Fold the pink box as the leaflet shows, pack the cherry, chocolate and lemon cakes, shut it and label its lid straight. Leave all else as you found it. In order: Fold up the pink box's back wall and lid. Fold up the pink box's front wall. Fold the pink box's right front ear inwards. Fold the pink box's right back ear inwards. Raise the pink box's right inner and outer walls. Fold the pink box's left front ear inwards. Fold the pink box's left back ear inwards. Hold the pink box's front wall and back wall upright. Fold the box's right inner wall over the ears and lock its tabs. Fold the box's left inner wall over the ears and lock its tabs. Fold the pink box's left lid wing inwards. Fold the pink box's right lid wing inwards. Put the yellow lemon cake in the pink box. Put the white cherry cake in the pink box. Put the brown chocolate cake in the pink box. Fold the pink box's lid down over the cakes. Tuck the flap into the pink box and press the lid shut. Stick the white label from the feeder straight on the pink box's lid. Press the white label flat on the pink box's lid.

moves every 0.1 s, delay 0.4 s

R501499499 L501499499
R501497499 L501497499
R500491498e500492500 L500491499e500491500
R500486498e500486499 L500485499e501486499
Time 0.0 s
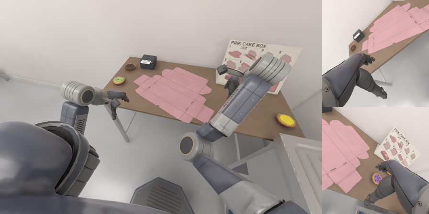C552 R578603350500600500533500594096t515488623i521606624m504606625r487607622l472604602e530603287 L451621344500600500467500406096t515512623i521394624m504394625r487393622l472396602e414625274 E520551

R500486498e500486499 L500486498e502486499
R501493498 L501493498e501493499
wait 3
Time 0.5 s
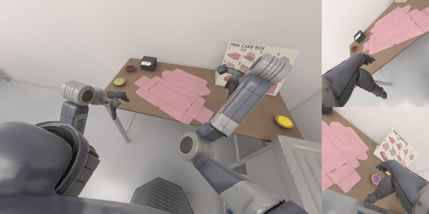C552 R578602350500600500533500594096t515488623i521606624m504606625r487607622l472604602e530604287 L451620344500600500467500406096t515512623i521394624m504394625r487393622l472396602e414625274 E520551

hold
hold
B502503498
B505511494
B510520489
R497500502 B514529485
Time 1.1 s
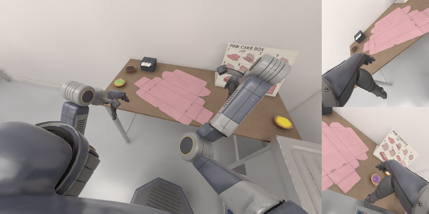C552 R578603350500600500533500594096t515488623i521606624m504606625r487607622l472604602e530603287 L451621344500600500467500406096t515512623i521394624m504394625r487393622l472396602e414625274 E520551

B518536481
B522543477
B525549474
B528553472
B529556470
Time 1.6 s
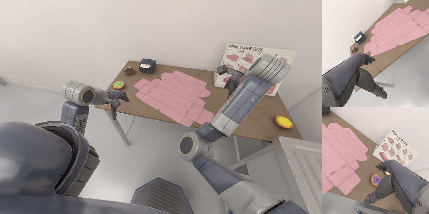C552 R578603350500600500533500594096t515488623i521606624m504606625r487607622l472604602e529603288 L451620344500600500467500406096t515512623i521394624m504394625r487393622l472396602e413625275 E520551

B530558469
B531558468
B531558469
B529556470
B527553471
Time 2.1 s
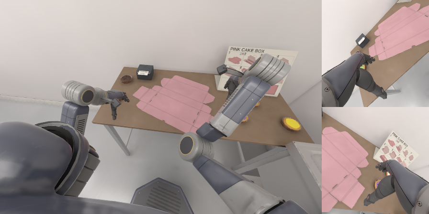C552 R578603350500600500533500594096t515488623i521606624m504606625r487607622l472604602e530603287 L451621344500600500467500406096t515512623i521394624m504394625r487393622l472396602e414625274 E520551

B525548474
B522542477
B518535481
B514528485
B510520489
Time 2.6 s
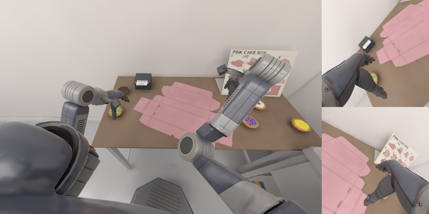C552 R578603350500600500533500594096t515488623i521606624m504606625r487607622l472604602e531603287 L452621344500600499467500406096t515512623i521394624m504394625r487393622l472396602e415625273 E520551

B505512494
hold
hold
hold
hold
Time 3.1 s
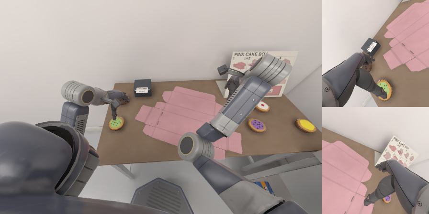C552 R578603349500600500533500594096t515488623i521606624m504606625r487607622l472604602e531603286 L452621343500600499467500406096t515512623i521394624m504394625r487393622l472396602e415625273 E520551

hold
hold
hold
hold
hold
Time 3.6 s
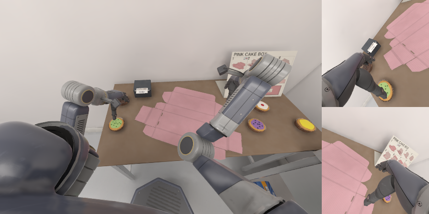C552 R578603350500600500534500594096t515488623i521606624m504606625r487607622l472604602e530603287 L451621344500600500467500406096t515512623i521394624m504394625r487393622l472396602e414625274 E520551

hold
E495500
E475498
E448496
E428495
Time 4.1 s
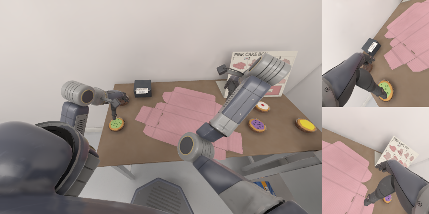C552 R578603350500600500533500594096t515488623i521606624m504606625r487607622l472604602e530603287 L451621344500600500467500406096t515512623i521394624m504394625r487393622l472396602e414625274 E520551

E430495
E452497
hold
hold
hold
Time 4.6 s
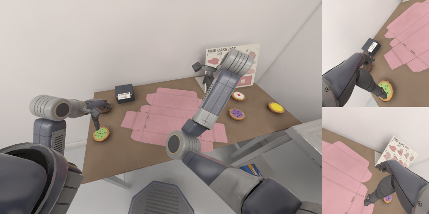C551 R551603364500600500512500599096t515488623i521606624m504606625r487607622l472604602e518603292 L429621330500600500488500401096t515512623i521394624m504394625r487393622l472396602e408625254 E507551

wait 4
Li499500500m500507500r500502500
Li497500500m500533494r500520501l501508504
Li495500500m501556473r501552487l503537506
Li495500500m502552457r502563457l507561486
Lm502529460r502543447l506555457
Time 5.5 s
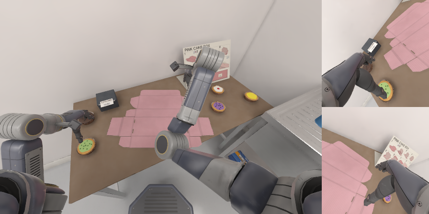C551 R534603369500600500500500600096t515488623i521606624m504606625r487607622l472604602e511603293 L418621320500600500500500400096t515512623i521394624m504394625r487393622l472396602e406625242 E500550

Lr502515460l504527453
Lm501502491r501501486l501504471
Lm500500494r500500498l500499491
Lm500500496r500500497l501500497
Lr500500498
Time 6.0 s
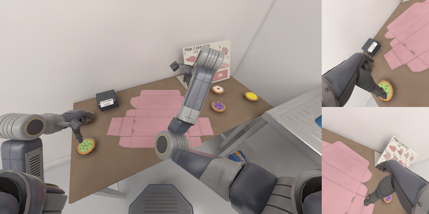C551 R534603369500600500500500600096t515488623i521606624m504606625r487607622l472604602e511603293 L418621320500600500501500400072t515512623i516395624m506455586r489459584l478457590e406625242 E500550

Lr500500498l500500499
Lr500500499
hold
R501499499
R501496501502499500500
R500492504504498499500e504501503
R499488506505497498500e507502504
R499485508507496497500e508502505
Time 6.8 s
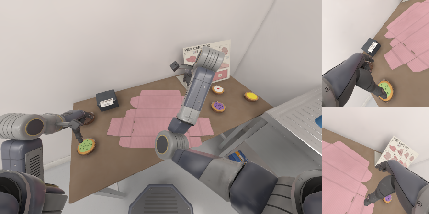C551 R534603369500600500500500600096t515488623i521606624m504606625r487607622l472604602e511603293 L418621320500600500500500400072t515512623i515395624m506457574r490460567l479461560e406625242 E500550

R498480511509495496500e510502507
R496477512511493496500e513503508
R494474512512492495500e515503508
R491473512513490493500e517504509
R487472512513489493500e519504510
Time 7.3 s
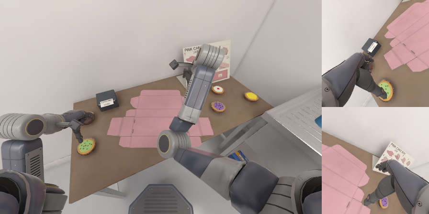C551 R534598372503600508495492600096t515488623i521606624m504606625r487607622l472604602e513604295 L418621320500600500500500400072t515512623i515395624m506457574r490460567l479461560e406625242 E500550

R484473510513488492500e521504509
R481475508514486491500e523505508
R477479505513485490500e525505508
R473483503511484490500e526504508
R470490500510483490500e527504507
